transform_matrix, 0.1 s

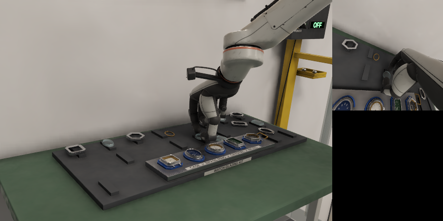R 580 404 21, 0 0 -100, 100 1 0, 14, tips 24 42 155, 25 92 156, 9 61 106, -14 57 93, -30 56 84. Base. Camera -233 758 370, 91 -28 -30, -28 -96 5
matrix: -0.008 1.000 -0.001 0.580 1.000 0.008 -0.001 0.404 -0.001 -0.001 -1.000 0.021; gripper: 0.014; thumb: 0.024 0.042 0.155; index: 0.025 0.092 0.156; middle: 0.009 0.061 0.106; ring: -0.014 0.057 0.093; little: -0.030 0.056 0.084
base: 0.000 0.000 0.000

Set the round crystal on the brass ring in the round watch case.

gripper: 0.007; thumb: 0.024 0.045 0.155; index: 0.025 0.087 0.156; middle: 0.009 0.062 0.106
